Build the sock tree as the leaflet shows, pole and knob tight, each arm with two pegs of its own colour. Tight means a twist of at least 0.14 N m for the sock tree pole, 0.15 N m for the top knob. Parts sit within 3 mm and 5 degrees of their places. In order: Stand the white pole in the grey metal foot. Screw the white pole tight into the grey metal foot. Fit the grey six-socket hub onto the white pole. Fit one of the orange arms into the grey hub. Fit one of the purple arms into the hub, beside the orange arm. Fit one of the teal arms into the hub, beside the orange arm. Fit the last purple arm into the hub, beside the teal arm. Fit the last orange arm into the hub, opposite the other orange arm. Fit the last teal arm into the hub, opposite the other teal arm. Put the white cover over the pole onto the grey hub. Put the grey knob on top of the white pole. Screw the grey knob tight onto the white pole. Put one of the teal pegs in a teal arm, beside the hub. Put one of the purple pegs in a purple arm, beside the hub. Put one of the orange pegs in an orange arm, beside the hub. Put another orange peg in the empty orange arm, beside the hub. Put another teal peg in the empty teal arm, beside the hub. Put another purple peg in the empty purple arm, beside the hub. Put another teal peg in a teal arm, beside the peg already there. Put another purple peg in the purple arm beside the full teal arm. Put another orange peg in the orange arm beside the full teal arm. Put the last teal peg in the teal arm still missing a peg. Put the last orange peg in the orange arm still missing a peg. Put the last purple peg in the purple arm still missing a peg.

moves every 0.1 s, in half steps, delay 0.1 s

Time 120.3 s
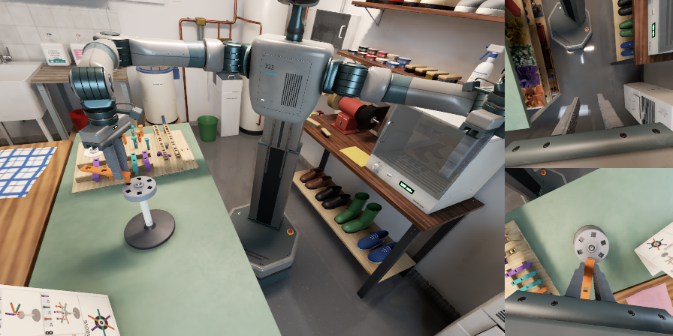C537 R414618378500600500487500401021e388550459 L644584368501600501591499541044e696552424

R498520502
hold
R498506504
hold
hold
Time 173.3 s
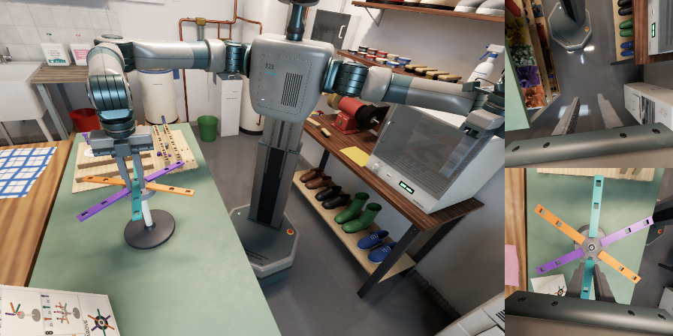C537 R430618366500600500592500539021e397549444 L644584368501600501591499541044e696552424

R500524506
R498514504
hold
hold
hold
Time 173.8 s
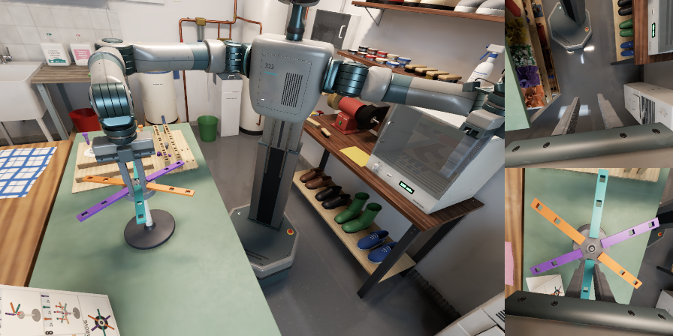C537 R430621366501600500591499542021e396551445 L644584368501600501591499541044e696552424

hold
hold
R498500504
R496500506
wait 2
R498508506
R498518504
R498526504
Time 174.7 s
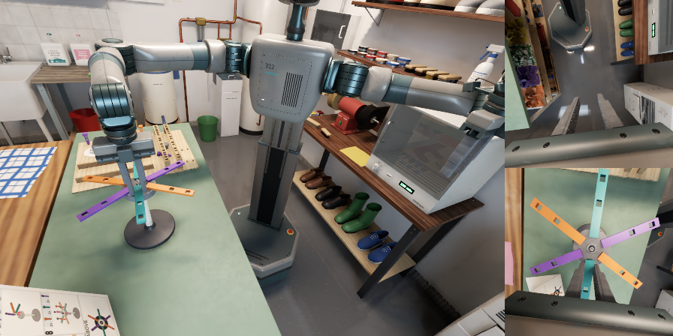C537 R430622366501600499591499541021e396552445 L644584368501600501591499541044e696552424

R498526504
R498518506
hold
hold
R496504506500500500515
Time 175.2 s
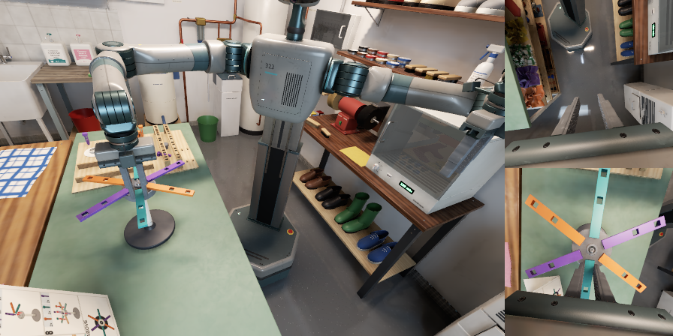C537 R430625366501600499591500542023e396553445 L644584368501600501591499541044e696552424

hold
hold
hold
R498496502
R498472502
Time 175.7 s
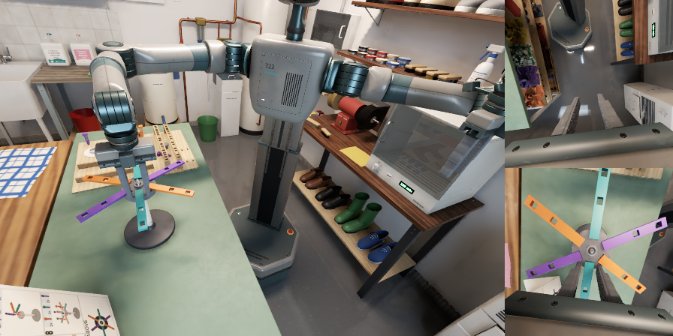C537 R430625366501600500591499541036e396554445 L644584368501600501591499541044e696552424

R494444506e502466498
R473426531
R446428562500498500500
R415452595
R391476615
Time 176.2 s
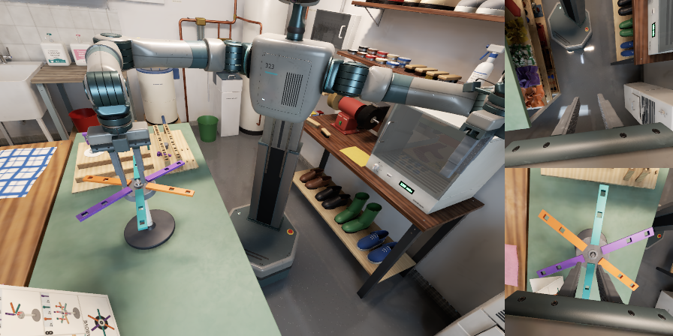C537 R424614373500600499591500542036e391548453 L644584368501600501591499541044e696552424

R380500628e440504630
R376514632502498500500e444508642
R380526632
R382534629502498500519
R384546627
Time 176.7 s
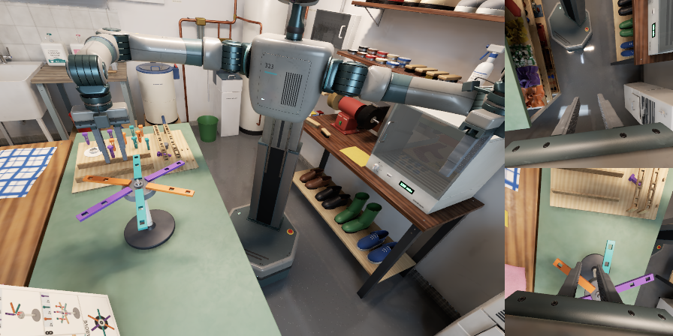C537 R397618401501600500590499543054e380550482 L644584368501600501591499541044e696552424

R384556625
R384564625
R386566625
R386568623500498502500
R388568623
